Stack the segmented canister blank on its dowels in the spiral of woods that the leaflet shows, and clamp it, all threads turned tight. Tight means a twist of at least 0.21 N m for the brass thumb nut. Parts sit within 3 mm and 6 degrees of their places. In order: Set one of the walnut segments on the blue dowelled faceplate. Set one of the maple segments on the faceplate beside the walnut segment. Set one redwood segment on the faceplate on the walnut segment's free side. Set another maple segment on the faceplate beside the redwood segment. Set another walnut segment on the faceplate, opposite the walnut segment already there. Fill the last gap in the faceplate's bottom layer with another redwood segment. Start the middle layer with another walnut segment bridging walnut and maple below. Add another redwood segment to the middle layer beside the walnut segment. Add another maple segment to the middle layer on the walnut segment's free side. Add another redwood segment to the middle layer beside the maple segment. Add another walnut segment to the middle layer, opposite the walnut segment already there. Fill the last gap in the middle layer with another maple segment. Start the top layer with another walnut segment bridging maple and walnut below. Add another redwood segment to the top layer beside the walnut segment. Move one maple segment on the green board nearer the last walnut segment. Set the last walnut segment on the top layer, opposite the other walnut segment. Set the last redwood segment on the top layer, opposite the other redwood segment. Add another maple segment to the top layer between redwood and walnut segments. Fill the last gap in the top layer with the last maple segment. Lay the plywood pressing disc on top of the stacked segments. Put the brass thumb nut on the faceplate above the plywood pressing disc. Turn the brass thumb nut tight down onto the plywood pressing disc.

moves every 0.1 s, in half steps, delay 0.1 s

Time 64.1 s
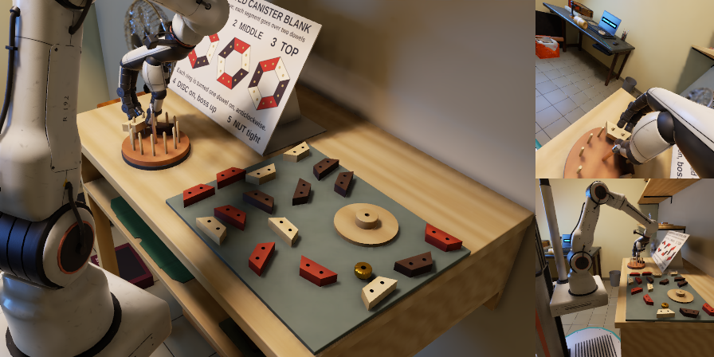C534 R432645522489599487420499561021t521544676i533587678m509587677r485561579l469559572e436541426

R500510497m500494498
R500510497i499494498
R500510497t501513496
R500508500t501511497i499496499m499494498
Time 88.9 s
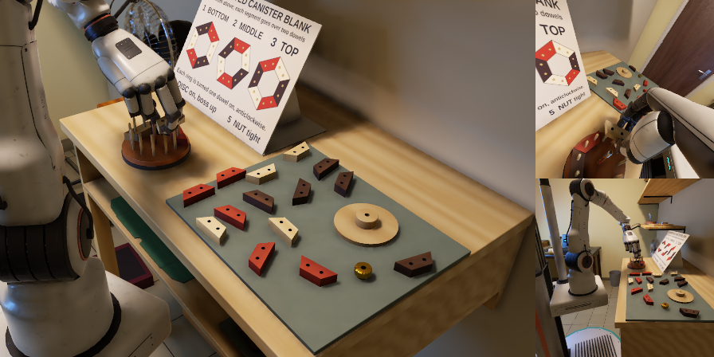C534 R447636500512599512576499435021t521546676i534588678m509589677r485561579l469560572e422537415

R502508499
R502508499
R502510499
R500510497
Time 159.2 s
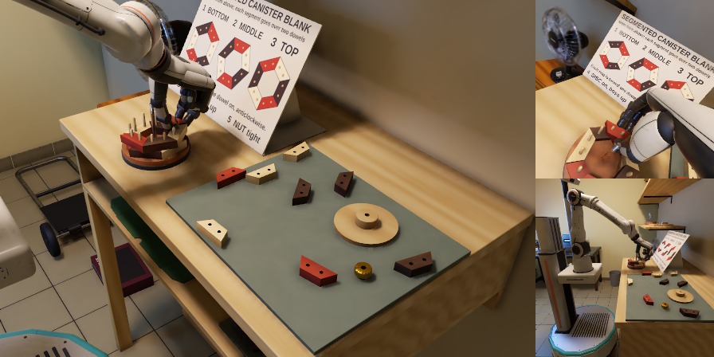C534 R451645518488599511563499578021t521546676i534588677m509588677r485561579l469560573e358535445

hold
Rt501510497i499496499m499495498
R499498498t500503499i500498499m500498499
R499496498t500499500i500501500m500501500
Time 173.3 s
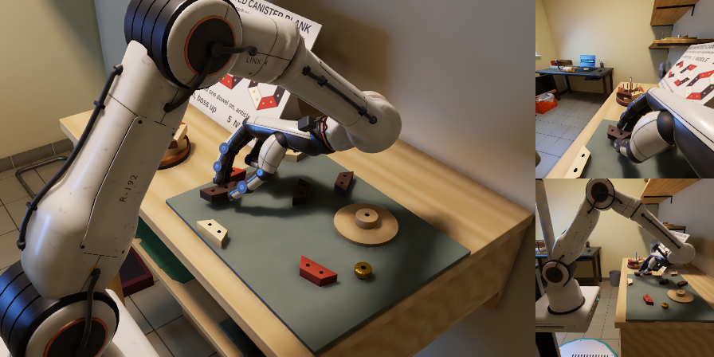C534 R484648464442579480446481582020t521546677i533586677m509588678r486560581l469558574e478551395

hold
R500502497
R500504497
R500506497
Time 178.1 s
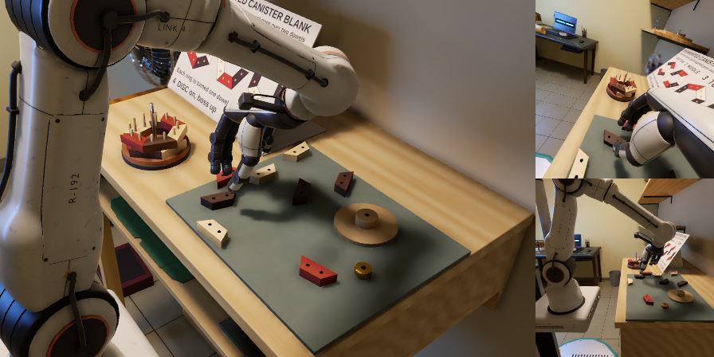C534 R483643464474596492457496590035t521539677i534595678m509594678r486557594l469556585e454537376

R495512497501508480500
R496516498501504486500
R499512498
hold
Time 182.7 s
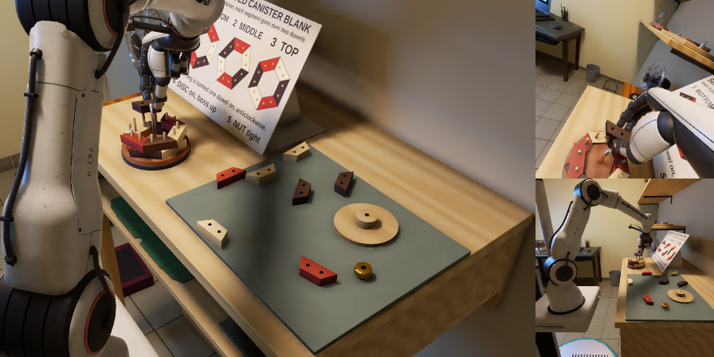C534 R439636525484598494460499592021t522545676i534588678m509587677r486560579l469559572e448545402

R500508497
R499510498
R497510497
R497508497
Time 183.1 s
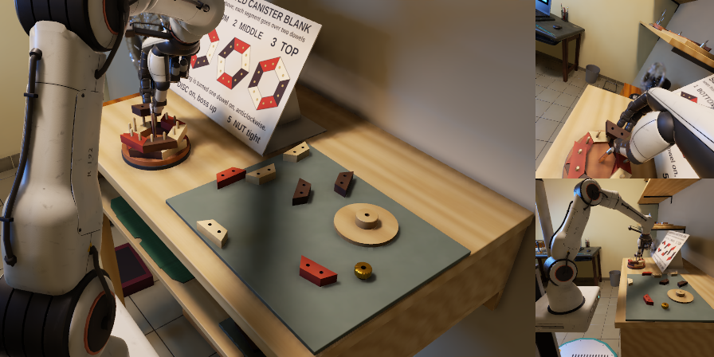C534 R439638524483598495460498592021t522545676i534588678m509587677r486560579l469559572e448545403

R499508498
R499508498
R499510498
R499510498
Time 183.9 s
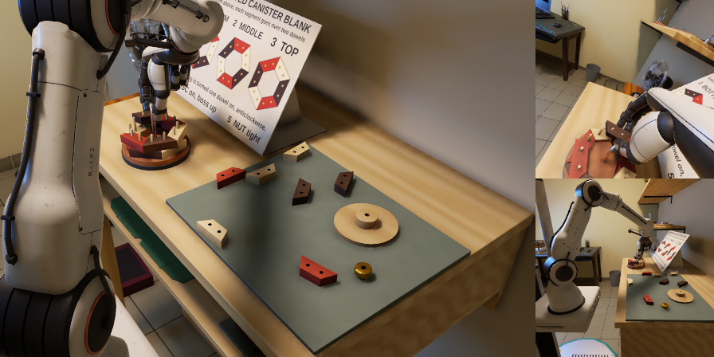C534 R439643525483598495460498592021t522545676i534588678m509587677r486560579l469559572e448546404

R502508499
R502508499
R502508499
hold
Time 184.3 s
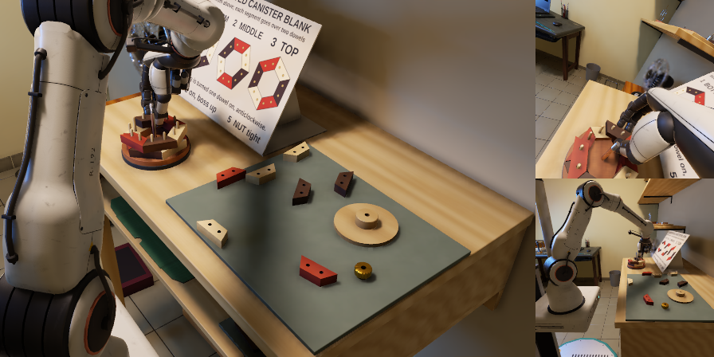C534 R439645525483598495460498592021t522545676i534588678m509587677r486560579l469559572e449547405

hold
Rt501511498i499495499m499495499
Rt500504499i500498499m500498499
R502496499t500499500i500501500m500501500
R502492499t500499500
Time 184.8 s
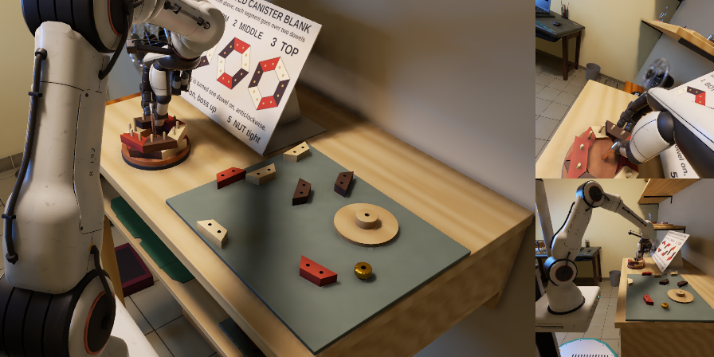C534 R439646525483598495460498592023t522544676i534589678m509588678r486560579l469559572e449547405

R500468497t500499500i500502500m500502500
R500440497t500498500i500503500m500503500
R502416499t500497500i500503500m500503500
R508410493498498501500i500503500m500504500r500500504l500498504
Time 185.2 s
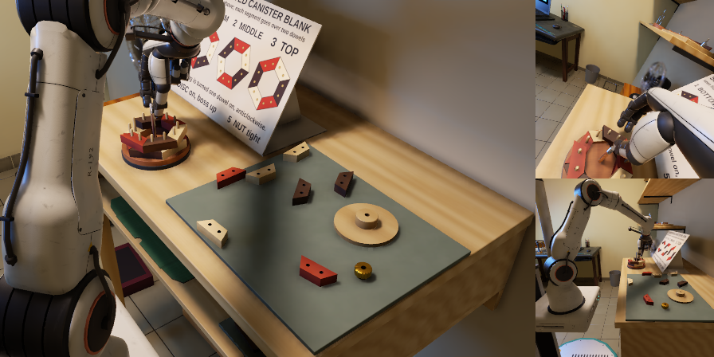C534 R439635525483599496460497592029t522541676i534592678m509591678r486560579l469559572e448545402

R534420478498496501500t499498500m500503500r500498505
R564446461500494500500r500498510l501497508
R584474451500492500500i500501500m500501500r500498507l501499505
R589494447497490500500t500499500r500500505l500500504
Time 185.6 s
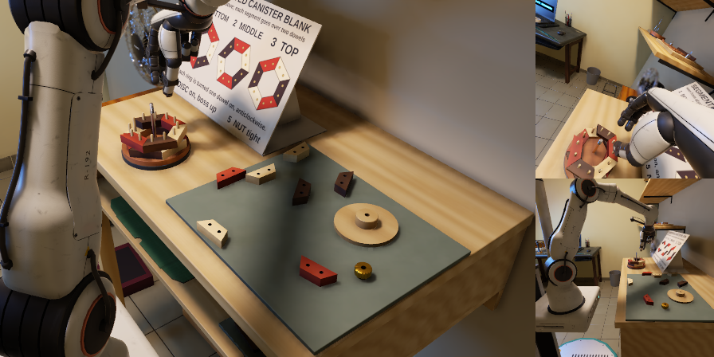C534 R451622518484599496457497590033t521539676i534594678m509594678r486558589l469556580e450543396

R590510445497490500500r500500503l500500502
R589518447497490500500r500500503l501499503
R589528447497492500500l501500502
R586536446496492498500r500499502l501500502
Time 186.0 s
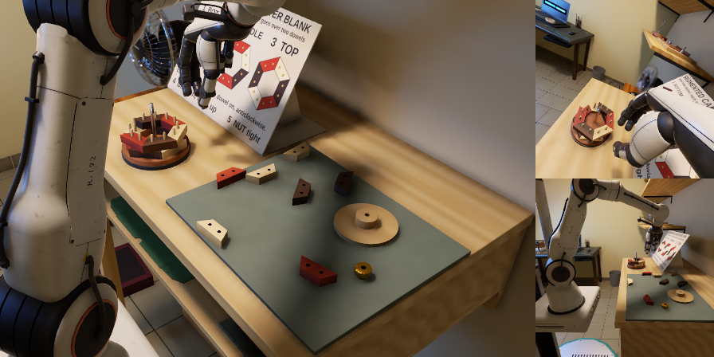C534 R470626507484599494451497587034t521539676i534594678m509594678r486558593l470556583e456543394

R586540446496490498500
R584540448499490498500
R584540448499492498500
R583540449497492500500
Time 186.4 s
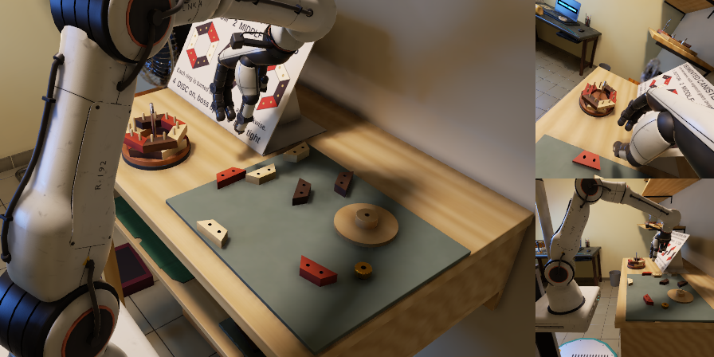C534 R488634496485599493445498584034t521539676i534594678m509594678r486557594l470556584e463544394

R574538454497492500500
R564540461497492497500
R543542470
R522538483499498498500
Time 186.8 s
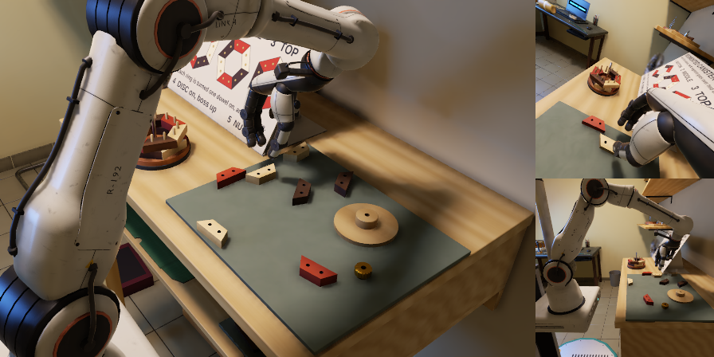C534 R502643488486599491441499581034t521539676i534594678m509594678r486557594l470556584e470548396

R508522491
R502506496
hold
hold
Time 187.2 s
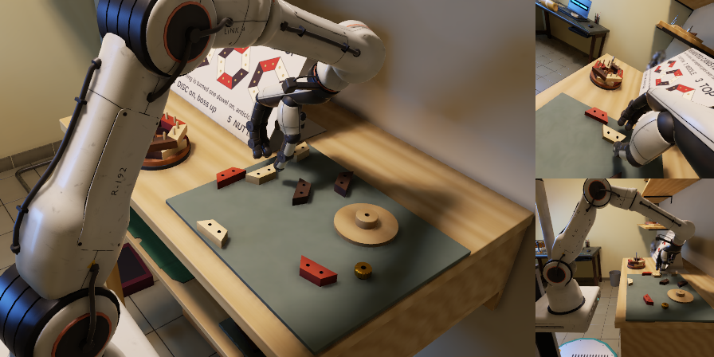C534 R503646487487599491441500581034t521539676i534594678m509594678r486557594l470556584e471548397

R497506497
R496514495500498500500
R496522495
R499526498t500502500i500499500m500498500
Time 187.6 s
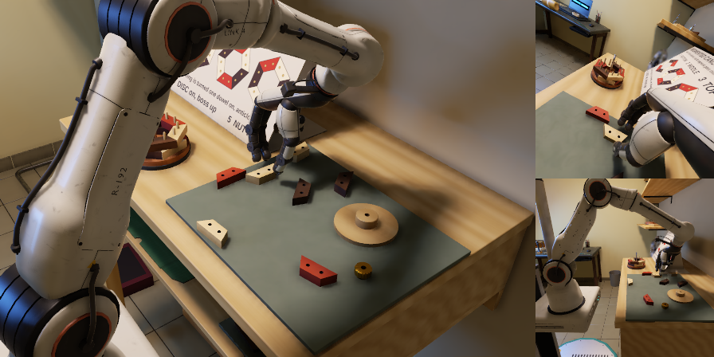C534 R503649487487599490440500580034t521539676i534594678m509594678r486557594l470556584e471549397

R500522497t500504500i500496500m500496500
R500514497t500504500m500496500
Rt500504500i500496500m500495500
Rt500503500i500496500m500496500
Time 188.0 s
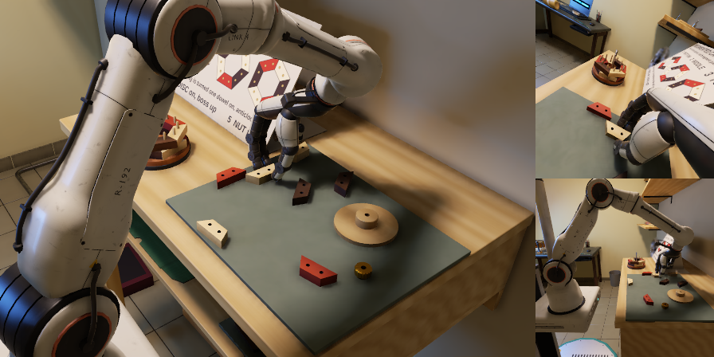C534 R503653487487599490440500580027t522543676i534591678m509590678r486557594l470556584e472550398

Rt499500500i500499500m500501500
Rt500504499i499500500m500499499r500501499l500500499
R499494498t501510497i499497499m499496498r500500496l500500496
R497470500t502514496i499495498m499493497r500500496l501500496
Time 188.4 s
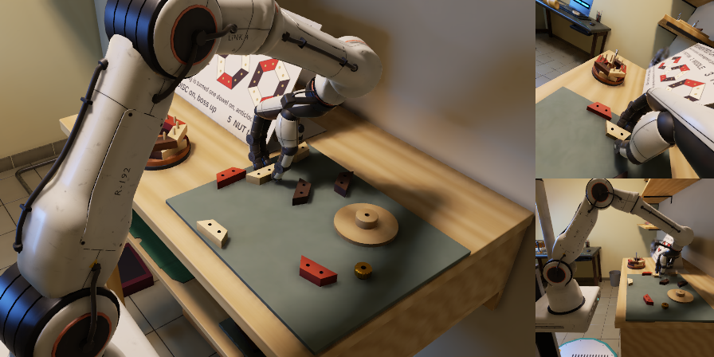C534 R503653487487599490440500580024t521544676i534589678m509589677r486557593l470556584e472550398

R491444502500498500500t501512497i499494498r500500496l501501496
R468428509500490500500t501512497i499493498m500493498r500500496l501501496
R443432520500482500500r500500496
R421444531500476500500r500501496l500501497
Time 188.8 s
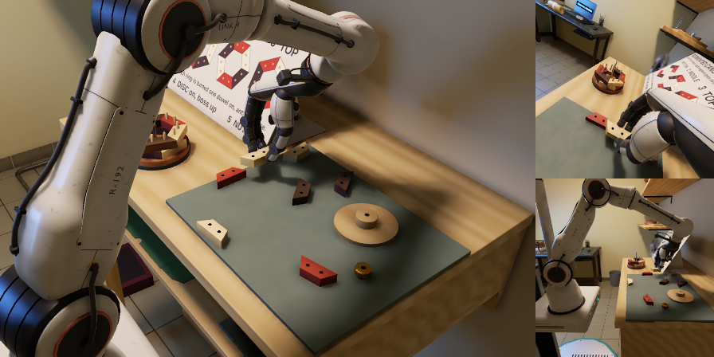C534 R496640489488599490435500576021t522546676i533589677m509588677r486557587l470557578e468547397

R413458534498472501500m500494498r500501496l500501497
R407462536498470501500
R405462537498472501500r499501497l500501497
R407464536498472501500
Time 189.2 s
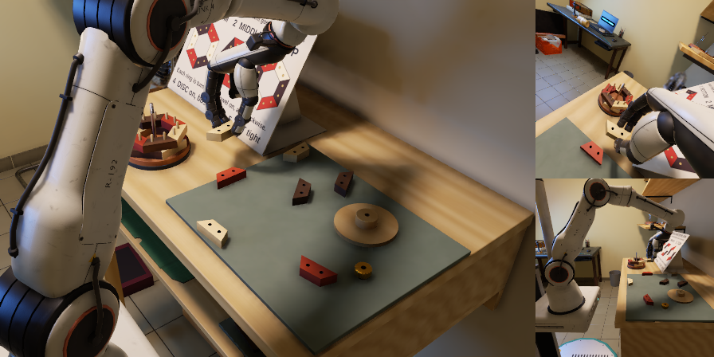C534 R477631497491599486420501560021t522546676i533588677m509588677r486558582l470558574e463548402

R407464536501472502500r499502498l500501498
R408466535501472502500
R405468534500472503500
R404478536500472503500r500502498
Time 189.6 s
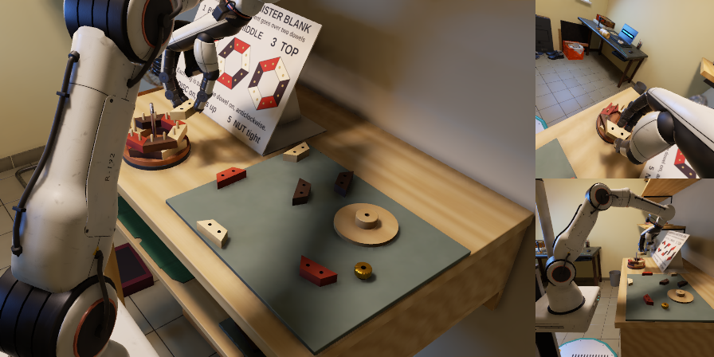C534 R456624506494599484409501541021t522546676i533588677m509588677r486559581l469559572e457551410

R402486537500470503500
R402492537500470503500
R407502536501472502500
R424526526500478500500
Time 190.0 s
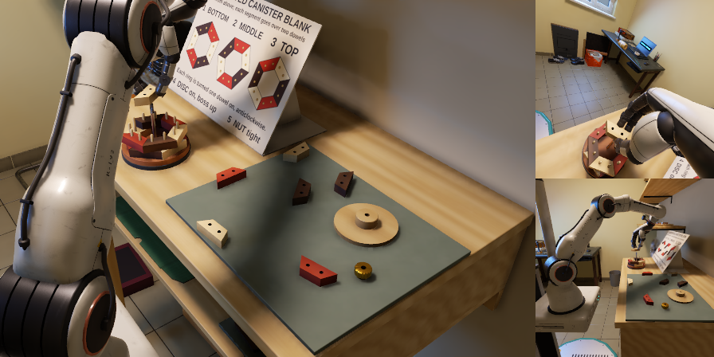C534 R435623514497599483402501520021t522546676i533588677m509588677r486561579l469559572e451560422

R446548517500484500500
R473554508501492502500
R493544501
R502522496
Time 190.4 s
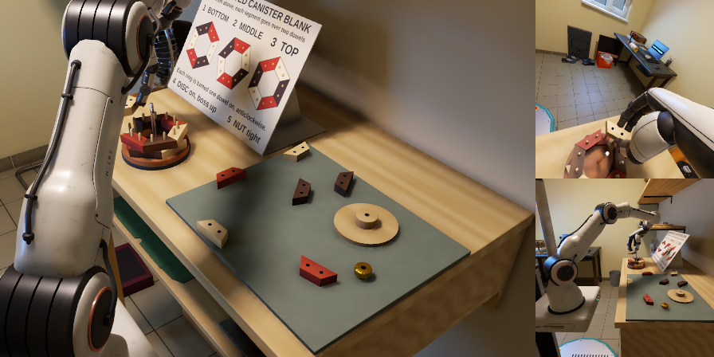C534 R428632517499598482401501512021t522546676i533588677m509588677r486561579l469559572e448565427

R503506497
R500498497
hold
R500498497501500502500
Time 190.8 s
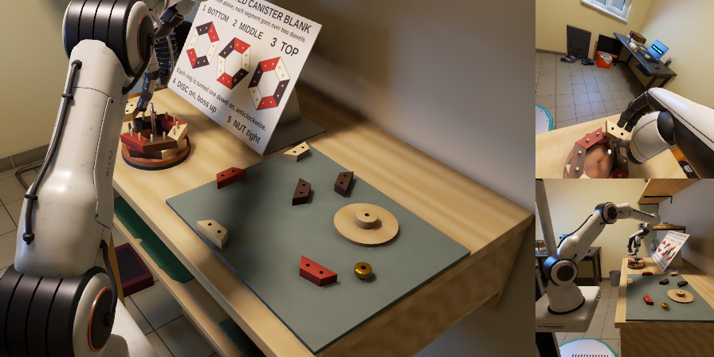C534 R428635517498599483401501512021t522546676i533588677m509588677r486561579l469559572e449565427

R500500497
R502504496503500503500
R502506496
R502506496501502504500
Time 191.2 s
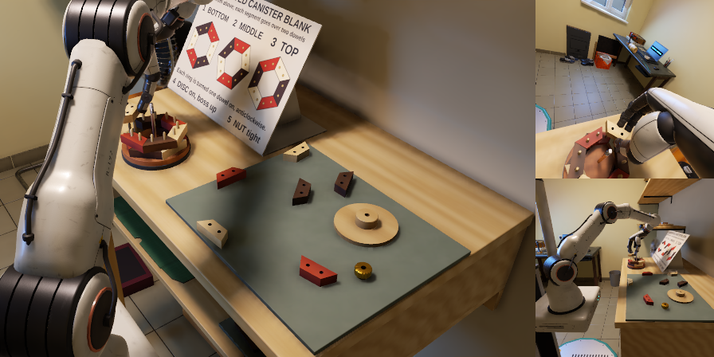C534 R428636517497599484401499512021t522546676i533588677m509588677r486561579l469559572e449564427

R500508494
R502508496
R499508498
R499508498
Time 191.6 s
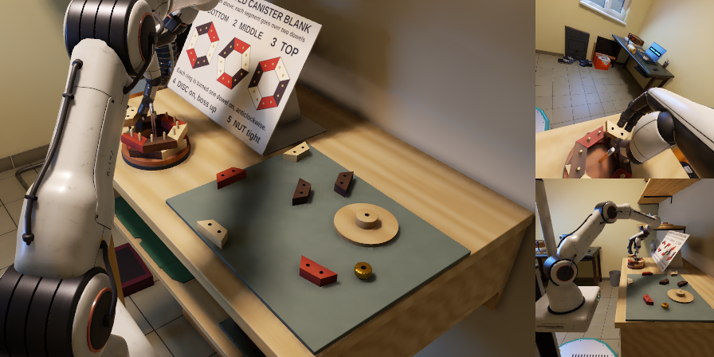C534 R428638517495599484401497513021t522546676i533588677m509588677r486561579l469559572e450564426

R499508498
R499508498
R499510498
R499510498
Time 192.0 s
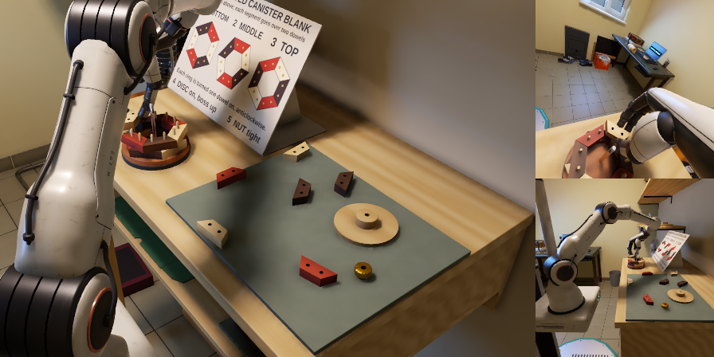C534 R428640517495599484401497513021t522545676i533588677m509588678r486561579l469559572e450564427

R499510498
R499510498
R499510498
R499510498
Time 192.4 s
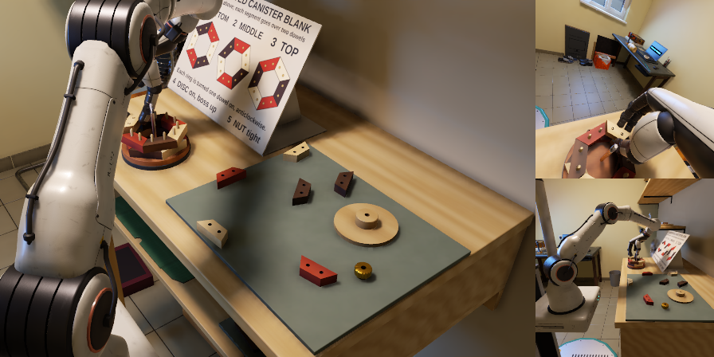C534 R428642517495599484401497513021t522545676i533588677m509588677r486561579l469559572e450565427

R499510498t500512497i499495499
R499510498
R499510498
R500508497
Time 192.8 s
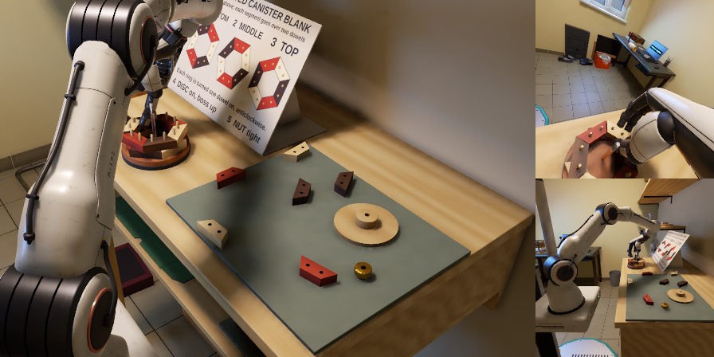C534 R428645517495599484401497513021t522545676i533588678m509587677r486561579l469559572e450565428

R500504497
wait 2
Rt500506499i500498500m500497499
R499498498t501500500i500499500m500499500
Rt500499500i500501500m500501500
R500492497t500499500i500502500m500502500
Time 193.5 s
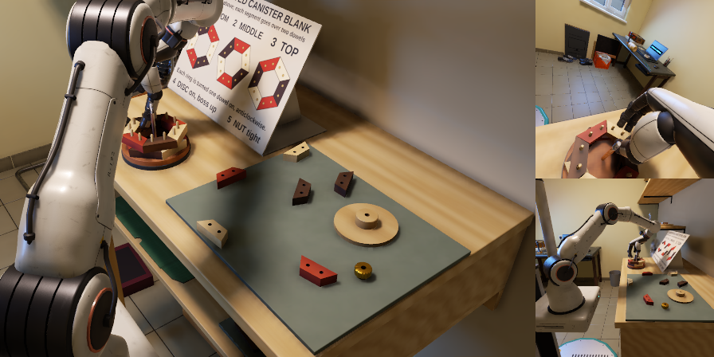C534 R428646517495599484401497513023t522543677i533588678m509588678r486561579l469559572e450565428

R500468497t500499500i500503500m500503500
R500438497t500498500i500503500m500503500
R502412496t500497500i500503500m500504500r500499502l500499502
R510406494t500497500r500498506l500498505
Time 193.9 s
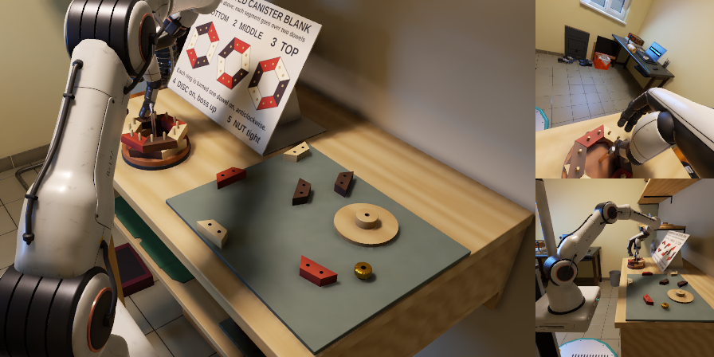C534 R428634517495599485401497513030t522541677i533592678m509592678r486561580l469559572e449563426

R538424480i500502500m500502500r500498505
R570450465499502498500r500498509l501498507
R591476455t500499500l501500505
R597494453497504500500r500499507l500500504
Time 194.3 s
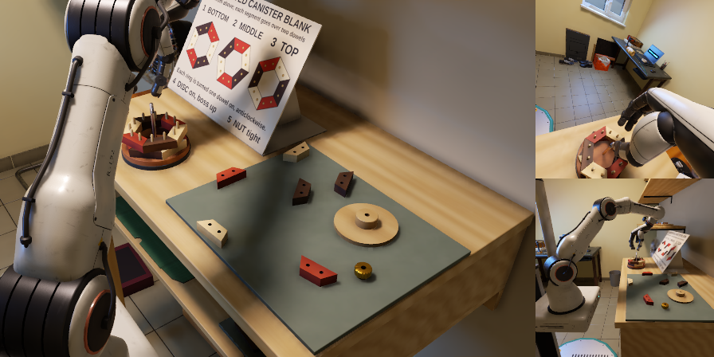C534 R439623512496599485401498514033t522539676i533594678m509594678r486558589l469556580e452560422

R598508452r500500503l500500502
R597514450499502498500r500500502l501500502
R594520453499502498500l501500502
R594522453497502497500l501499502
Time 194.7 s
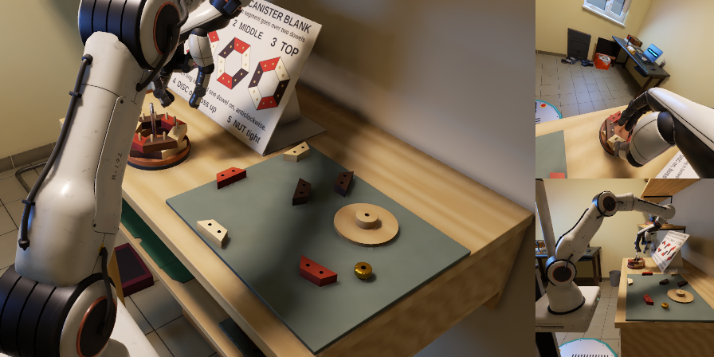C534 R459624503495599486401497516034t522539676i533594678m509594678r486557593l469557583e459556416

R594526453497502497500
R594528453499504498500
R594528453
R596528451496502498500
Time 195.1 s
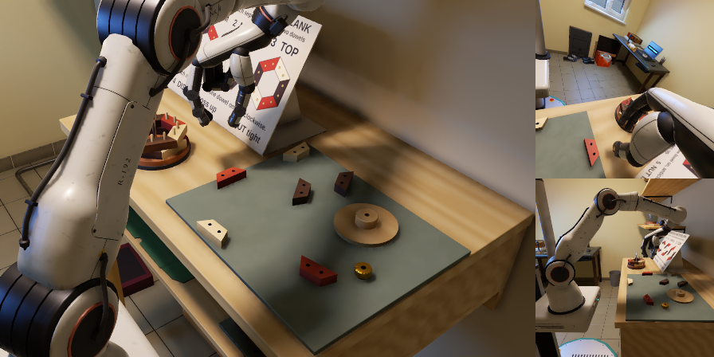C534 R482631492495599486402498519034t522539676i533594678m509594678r486557594l470556585e468556411

R594526453497502497500
R593526454499502498500
R594526453499502498500
R593528454497502497500
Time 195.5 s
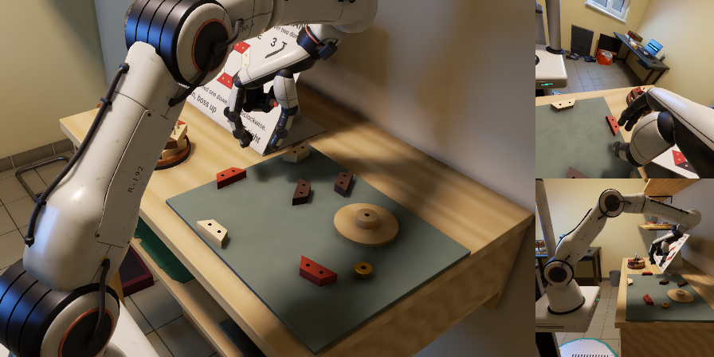C534 R500636483495599485402498520034t522539676i533594678m509594678r486557594l470556585e474558410

R585528458497502497500
R574530463499502498500
R550534475499502498500
R528534484
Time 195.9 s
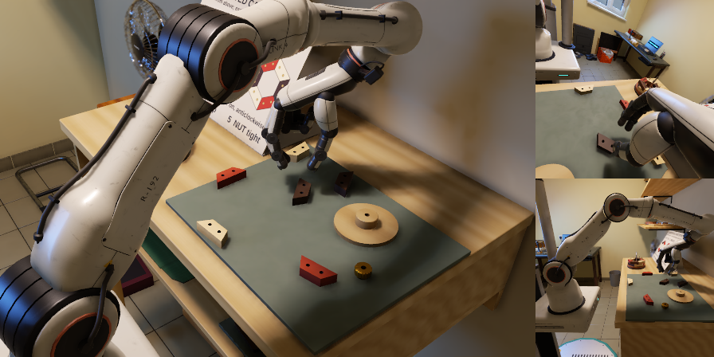C534 R518643475495599484403499523034t522539676i533594678m509594678r486557594l470556585e485563409

R511524491
hold
hold
hold
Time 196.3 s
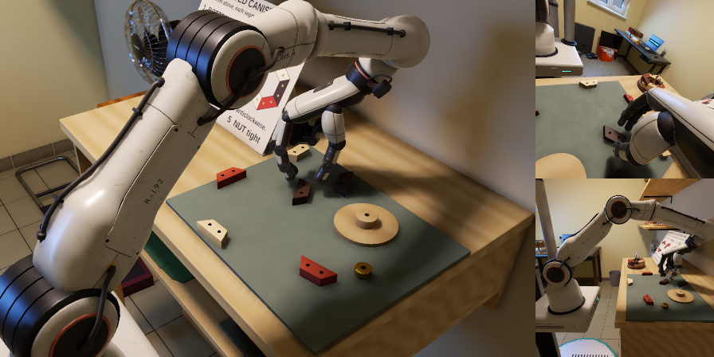C534 R520647474496599484403499523034t522539676i533594678m509594678r486557594l470556585e486564409

R498506501
R500514503
R498522501
R499524498t500502500i500498500m500497500
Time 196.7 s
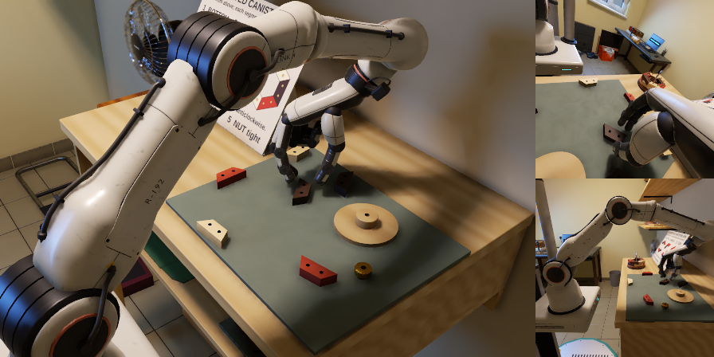C534 R520649474496599484403500522034t522539676i533594678m509594678r486557594l470556585e486565410

R499522498t500505500i500495500m500495500
R500514497
R500506497t500504500i500495500m500495500
R500500497502500499500t499500500i500499500m499500500
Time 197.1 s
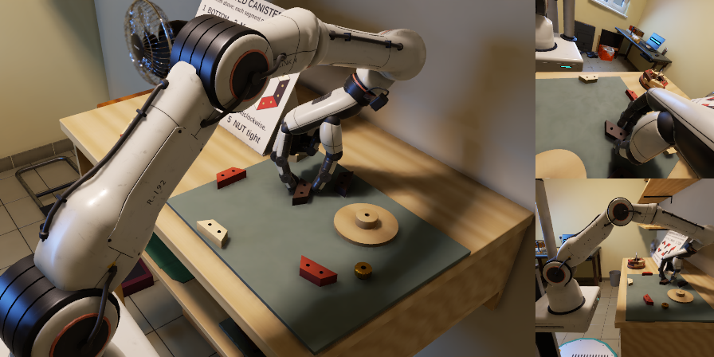C534 R520653474496599484403500522024t522543677i533589678m509589678r486557594l470556585e487566410

Rt500504499i500498499m499498499r500500499l500500499
Rt501510497i499496498m500496498r500500496l500500496
R497494497t501514496i499494498m500494497l501501496
R494468500m500494498r500500496l501501496
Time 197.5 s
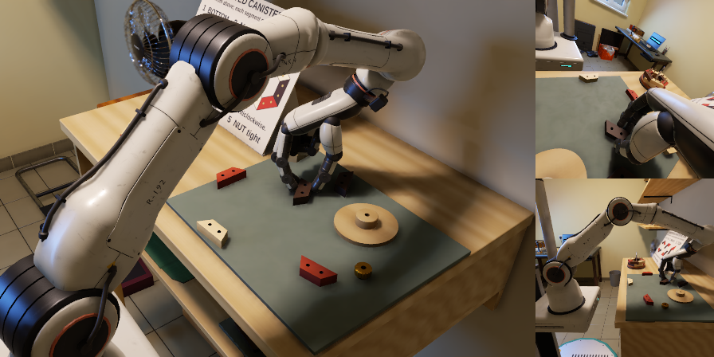C534 R520653474496599484403500522022t522545676i533588677m509588677r486557590l470556581e486565410

R488440505i499494499r500500496l501501496
R465432517500504500500r500500496
R438438533500510500500r500501496l500501497
R418450542500512500500r500501496l500501497
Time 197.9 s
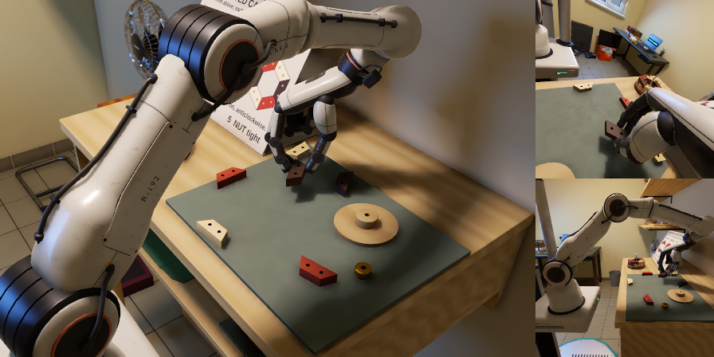C534 R515642477496599484403500525021t522545676i533588678m509588677r486557586l470557577e483562409

R409462547500512500500
R407470549500512500500r499501497l500501497
R406472550501514502500
R404470551501514502500t501512497r499502498l500501498
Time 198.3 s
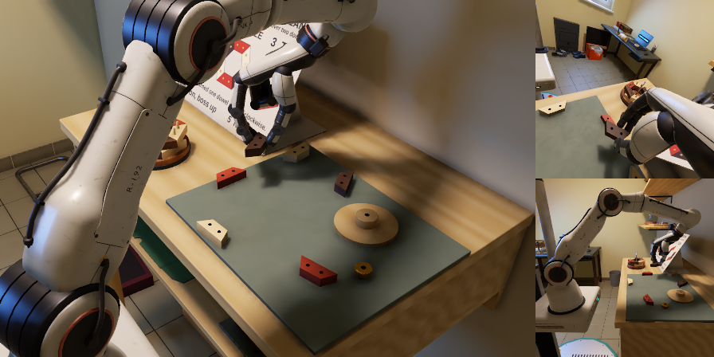C534 R495634488495599484406501533021t522545676i533588678m509588677r486558582l469558574e474557409

R407470549501514502500
R407470549503514500500
R407470549504514502500r500502499
R404470549504514502500
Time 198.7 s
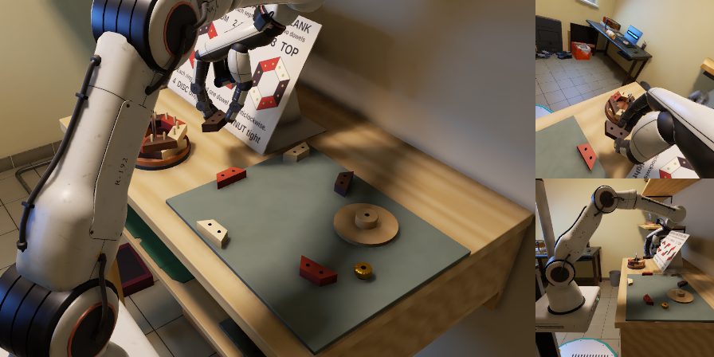C534 R472627501493598484410501544021t522546676i533588678m509588677r486560580l469559572e463553409

R406474550504514502500
R404478551503514500500
R404486551503514500500
R403492553504514502500
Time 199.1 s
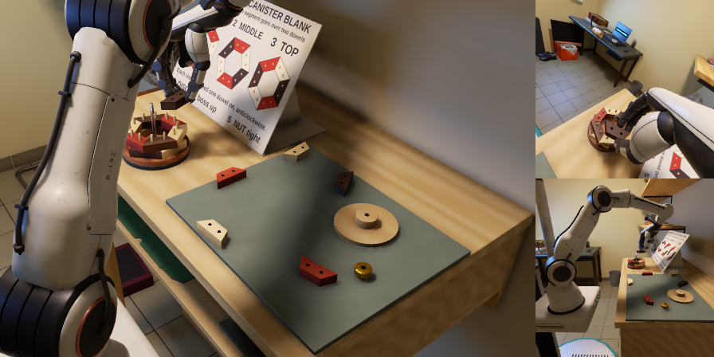C534 R451623513492598485415501553021t522546676i533588678m509588677r486561580l469559572e456552411

R406502550504514502500
R420524543504512502500
R441544530504508502500
R468554515503506500500
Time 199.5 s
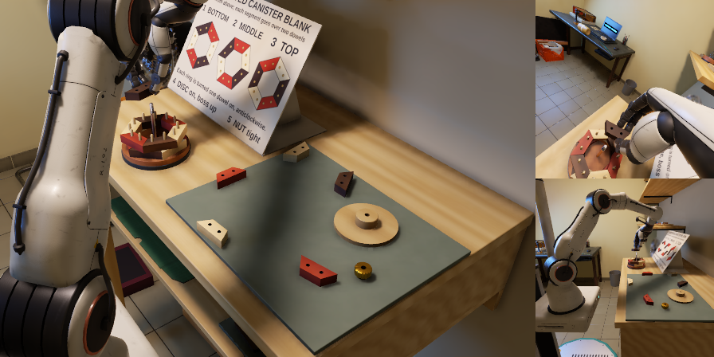C534 R435626522490598486419501559021t522546676i533588678m509588677r486561580l469559572e451553414

R490550504
R502530499
hold
R500498497501500502500
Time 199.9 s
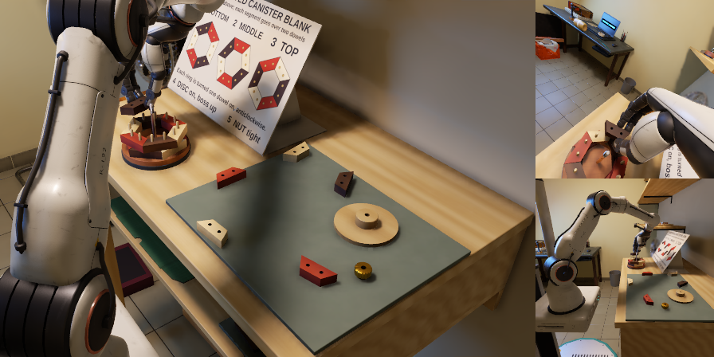C534 R433635523490599486420500561021t522546676i533588678m509588677r486561580l469559572e450554416

R500498497
hold
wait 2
R502498496501500502500
R502502496
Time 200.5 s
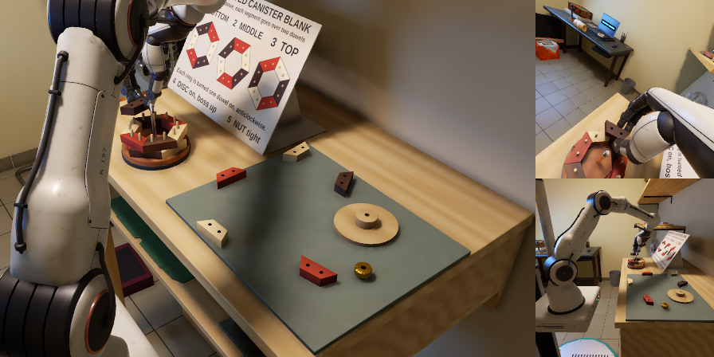C534 R433635523489599487420500560021t522546676i533588678m509588677r486561580l469559572e450554416

R502504493501500504500
R501506492501500504500
R502504493
R502506496501500502500
